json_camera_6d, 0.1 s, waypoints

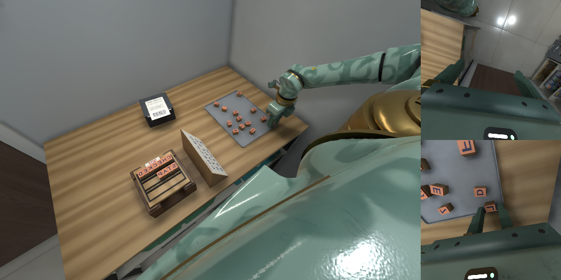R 267 -75 691, -1 56 83, 82 -47 33, 31. L -520 260 79, 0 56 83, -76 53 -36, 110. Base. Head -40 56. Camera 559, 0 -56 -83
{"right": {"position": [0.267, -0.075, 0.691], "rotation": [-0.573, -0.680, 0.457, 0.820, -0.472, 0.325], "gripper": 0.031}, "left": {"position": [-0.520, 0.260, 0.079], "rotation": [0.645, 0.633, -0.428, -0.764, 0.534, -0.362], "gripper": 0.110}, "base": [0.000, 0.000, 0.000], "head": [-0.701, 0.976]}

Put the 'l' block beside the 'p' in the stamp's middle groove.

{"right": {"position": [0.267, -0.073, 0.694], "rotation": [-0.567, -0.686, 0.456, 0.824, -0.468, 0.320], "gripper": 0.000}, "left": {"position": [-0.520, 0.260, 0.079], "rotation": [0.645, 0.633, -0.428, -0.764, 0.534, -0.361], "gripper": 0.110}, "base": [0.000, 0.000, 0.000], "head": [-0.694, 0.974]}
